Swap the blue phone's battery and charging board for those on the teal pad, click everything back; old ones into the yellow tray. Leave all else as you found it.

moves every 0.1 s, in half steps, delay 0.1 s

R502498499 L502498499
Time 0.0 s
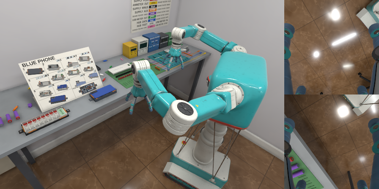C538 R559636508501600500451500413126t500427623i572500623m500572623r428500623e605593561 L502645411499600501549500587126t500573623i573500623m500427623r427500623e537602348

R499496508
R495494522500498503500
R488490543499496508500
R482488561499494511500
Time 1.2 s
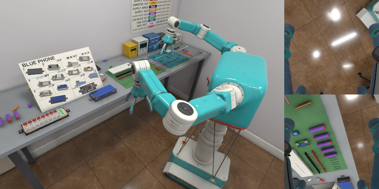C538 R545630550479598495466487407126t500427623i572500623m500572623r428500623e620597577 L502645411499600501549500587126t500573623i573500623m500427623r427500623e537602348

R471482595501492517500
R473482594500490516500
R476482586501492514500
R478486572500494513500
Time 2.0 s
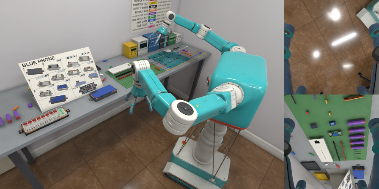C538 R534625581463592491479482404126t500427623i572500623m500572623r428500623e622598579 L502645411499600501549500587126t500573623i573500623m500427623r427500623e537602348

hold
hold
R503496500
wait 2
R504494499
R504492499
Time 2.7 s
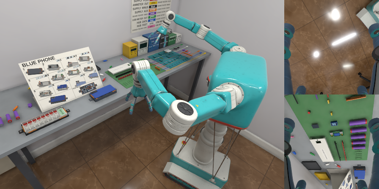C538 R534625582462592491479482404126t500427623i572500623m500572623r428500623e622598579 L502645411499600501549500587126t500573623i573500623m500427623r427500623e537602348

hold
hold
hold
R510504490502496499500t500507500i493500500m500493500r507500500
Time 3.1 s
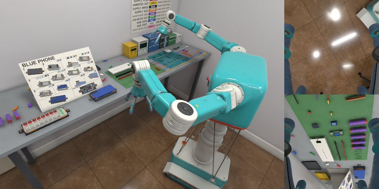C538 R534624582462592491479482404126t500427623i572500623m500572623r428500623e622598579 L502645411499600501549500587126t500573623i573500623m500427623r427500623e537602348

R521510481505490496500t500512500i488500500m500488500r512500500
R537518470508484494500t500511500i489500500r511500500
R549524458511476491500t500508500
R558530451512472490500t500507502i487500502m500487502r513500502
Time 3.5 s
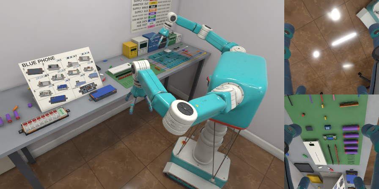C538 R540627577466594492487487402109t500439623i561500624m500561624r439500624e626599582 L501645411499600501549500587126t500573623i573500623m500427623r427500623e537602348

R561534446514468489500t500497500i498500500m500498500r502500500e536504520
R563538444513468487500t500498499i499500499m500499499r501500499
R565536443512468486500t500500499
R566536445510466487500t500506500i492500500m500492500r508500500
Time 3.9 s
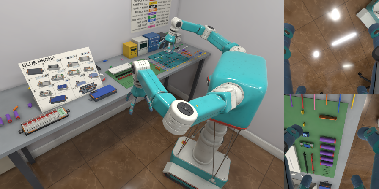C538 R553636566476597495510497400104t500439624i557500624m500557624r443500624e633601586 L502645411499600501549500587126t500573623i573500623m500427623r427500623e537602348

R566538445509466485500t500521500i471500498m500471498r529500498
R565538443509466485500t500501500i501500500m500501500r499500500
R565536443507466487500t500496499
R563536444507468487500e508502504
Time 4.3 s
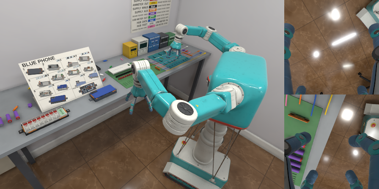C538 R567644554487599497534502406081t500450624i545500624m500545624r455500624e637603588 L502645411499600501549500587126t500573623i573500623m500427623r427500623e537602348

R561536446506468485500e501504502
R554530452504472486500
R544526462502476490500
R533518474502482493500m500501500
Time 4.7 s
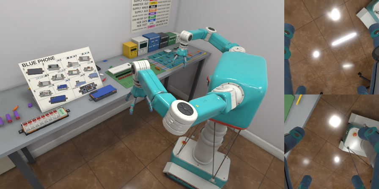C538 R580652543497600500555502416101t500443623i557500623m500557623r443500623e638605588 L502645411499600501549500587126t500573623i573500623m500427623r427500623e537602348

R523510481501488494500i501500500r499500500
R511504488
R505500496
hold
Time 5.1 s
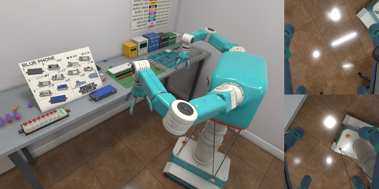C538 R584654540500600500561500421101t500443623i557500623m500557623r443500623e637606588 L502645411499600501549500587126t500573623i573500623m500427623r427500623e537602348

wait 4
R499498498
hold
hold
hold
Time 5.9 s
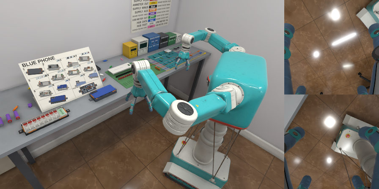C538 R584655540500600500561500420101t500443623i557500623m500558623r442500623e637606588 L502645411499600501549500587126t500573623i573500623m500427623r427500623e537602348

B502500502
B507500509
B513500520
B520501532
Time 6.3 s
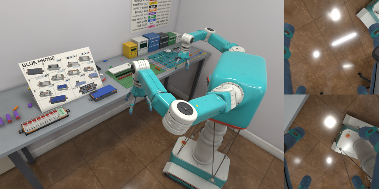C538 R582654540500600500561500421101t500443623i557500623m500558623r442500623e635606589 L501645411499600501549500587126t500573623i573500623m500427623r427500623e536602348

L500498497 B528502540
B535504546
R497500500 B541505553
R499498498 L502498499 B546506555
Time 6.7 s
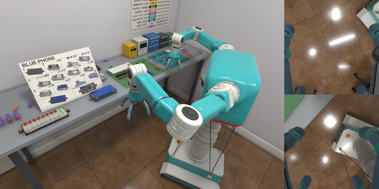C538 R561655537500600500571500429101t500443623i558500623m500558623r442500623e607606593 L497645399499600500537500593126t500573623i573500623m500427623r427500623e540602341

B550508555
B553510557
L500498497 B556512557
B558513557
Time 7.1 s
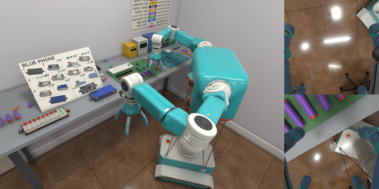C538 R525655527500600500585500447101t500443623i558500623m500558623r442500623e557606591 L493645378499600500516500599126t500573623i573500623m500427623r427500623e548602331

B559515558
R500498497 B559517557
B557518555
B555520551
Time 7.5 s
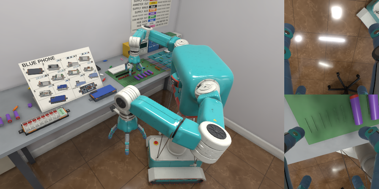C538 R487655508500600500595500468101t500443623i557500623m500558623r442500623e504606578 L491645356499600500492500600126t500573623i573500623m500427623r427500623e555602323

B552522546
L500498500 B547523540
B541525533
R504496502 B535526524
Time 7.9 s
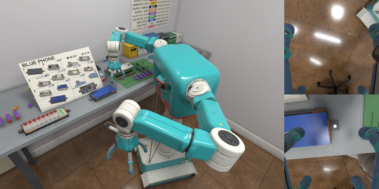C538 R457655485500600500599500488101t500443623i557500623m500558623r442500623e459606557 L492645337499600500472500596126t500573623i573500623m500427623r427500623e562602318

B528528514
L501496502 B520529506
L501496502 B512530496
B505531486
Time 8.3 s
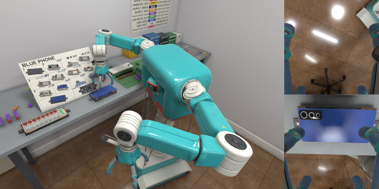C538 R442655469500600500600500500101t500443623i557500623m500558623r442500623e436606541 L494645326499600500461500592126t500573623i573500623m500427623r427500623e566602316

R503496503
hold
hold
hold
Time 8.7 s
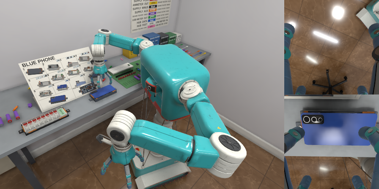C538 R441655471500600500600500497101t500443623i558500623m500558623r442500623e437606543 L489645327499600500463500593126t500573623i573500623m500427623r427500623e561602314

hold
hold
hold
hold
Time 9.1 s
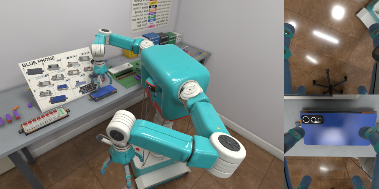C538 R441655471500600500600500497101t500443623i557500623m500558623r442500623e437606543 L489645327499600500464500593126t500573623i573500623m500427623r427500623e560602314

R499508506 B500500500
R499522511
R494538518
R499542518 L508496501
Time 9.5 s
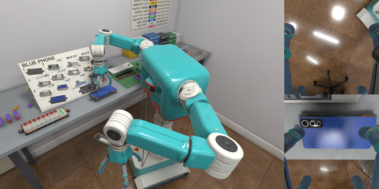C538 R440657473500600500600500496101t500443623i558500623m500558623r442500623e437607545 L487645327499600500464500593126t500573623i573500623m500427623r427500623e559602314

R501534517 L510494500
R497526512500502500500
R498512507
L501498502
